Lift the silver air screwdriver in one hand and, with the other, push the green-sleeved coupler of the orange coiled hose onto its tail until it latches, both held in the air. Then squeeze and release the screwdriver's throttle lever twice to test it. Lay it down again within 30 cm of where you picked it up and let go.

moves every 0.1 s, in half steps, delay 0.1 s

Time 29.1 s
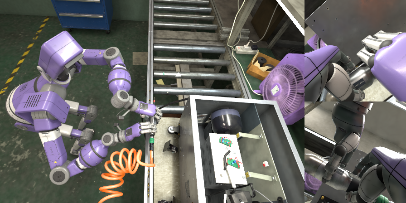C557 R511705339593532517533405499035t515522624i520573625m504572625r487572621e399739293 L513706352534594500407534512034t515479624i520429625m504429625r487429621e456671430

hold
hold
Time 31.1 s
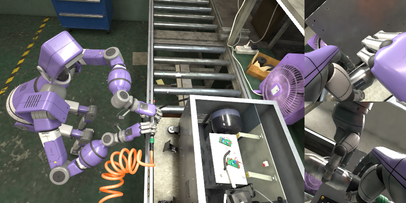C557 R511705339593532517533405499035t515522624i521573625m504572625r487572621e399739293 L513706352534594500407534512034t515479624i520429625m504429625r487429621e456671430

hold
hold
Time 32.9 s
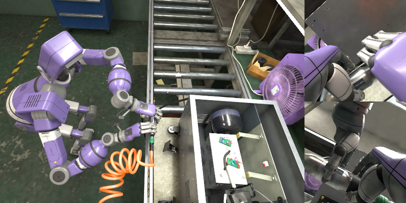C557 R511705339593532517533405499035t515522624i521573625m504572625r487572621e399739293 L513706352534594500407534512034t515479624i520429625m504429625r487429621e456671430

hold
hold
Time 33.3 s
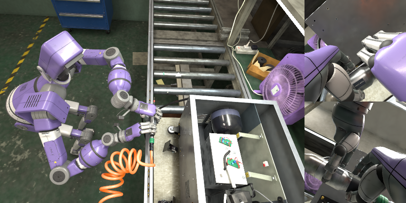C557 R511705339593532517533405499035t515522624i521573625m504572625r487572621e399739293 L513706352534594500407534512034t515479624i520429625m504429625r487429621e456671430

Rt500501500i500499500m500499500r500499500
Rt500499500i500501500m500501500r500501500
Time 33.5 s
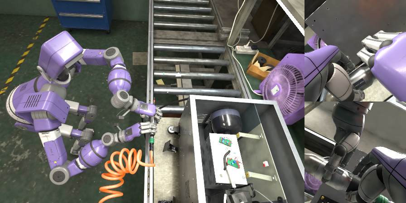C557 R511705339593532517533405499036t515522624i521573625m504572625r487572621e399739293 L513706352534594500407534512034t515479624i520429625m504429625r487429621e456671430

Rt500499500i500501500m500502500r500502500
Rt500500499i500501500m500502500r500503500
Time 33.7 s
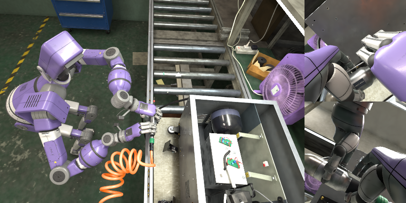C557 R511705339593532517532405499041t516519625i521576625m504573625r487571621e399739293 L513706352534594500407534512034t515479624i520429625m504429625r487429621e456671430

Rt500499500i500501500m500502500r500504500
Rt500492500i500507500m500508500r500509500
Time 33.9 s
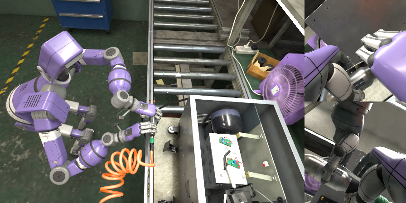C557 R511705339593532517532405499043t515518624i521577625m504575625r487573621e399739293 L513706352534594500407534512034t515479624i520429625m504429625r487429621e456671430

Rt500488500i500513500m500511500r500511500
Rt500491500i500510500m500508500
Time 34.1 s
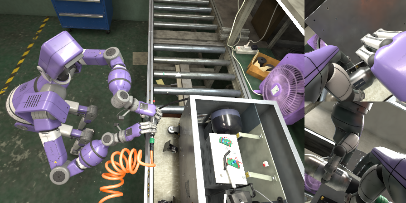C557 R511705339593532517532405499047t515516624i521579625m504578625r487577622e399739293 L513706352534594500407534512034t515479624i520429625m504429625r487429621e456671430

Rt500497500i500503500
Ri500497500
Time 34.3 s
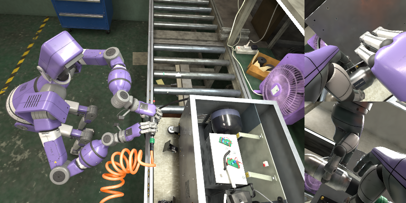C557 R511705339593532517532405499064t515508624i521588626m504585625r487584622e399739293 L513706352534594500407534512034t515479624i520429625m504429625r487429621e456671430

Rr500501500
hold
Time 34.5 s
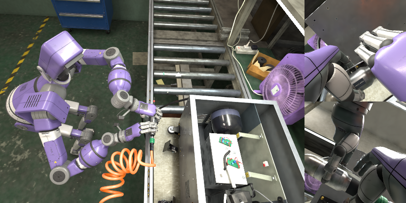C557 R511705339593532517532405499063t515508624i521587626m504585625r487585621e399739293 L513706352534594500407534512034t515479624i520429625m504429625r487429621e456671430

hold
R496498500
R490496498
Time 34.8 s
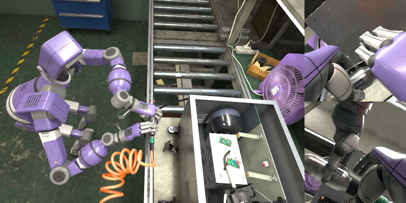C557 R511705339593532517532405499062t515508624i521585626m504585625r487586621e399739293 L513706352534594500407534512034t515479624i520429625m504429625r487429621e456671430

R481492491
R467488482e468478475
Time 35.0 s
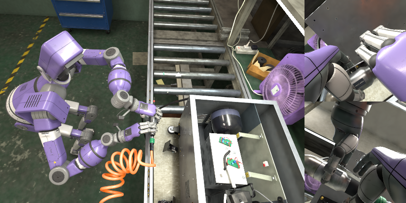C557 R510705339593532517532405499062t515508624i521585626m504585625r487586621e398739293 L513706352534594500407534512034t515479624i520429625m504429625r487429621e456671430

R456486477
R450488473
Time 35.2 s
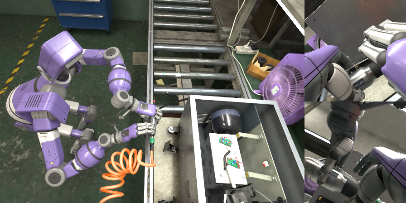C557 R506703337593532517532405499062t515508624i521585626m504585625r487586621e395737291 L513706352534594500407534512034t515479624i520429625m504429625r487429621e456671430

R447496472 L505500491499504503500
R442508470 L515512475497512508500
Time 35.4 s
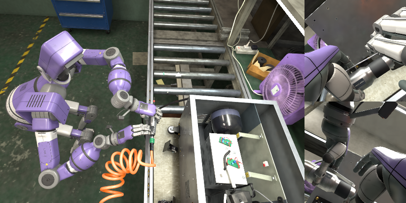C557 R501702334593532517532405499062t515508624i521585626m504585625r487586621e390734288 L513706352534594500407534512034t515479624i520429625m504429625r487429621e456671430

R435522466 L522526463497516512500
R434530463 L523536465498516514500
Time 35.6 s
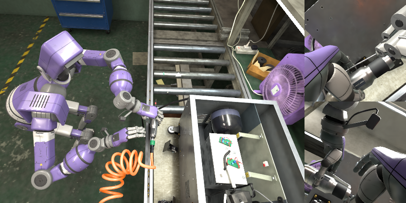C557 R495704331593532517532405499062t515508624i521585626m504585625r487586621e382734287 L515708349530595498406530516034t515479624i520429625m504429625r487429621e456673428

R428534461 L520542468499516512500
R427536462 L518546472498514510500
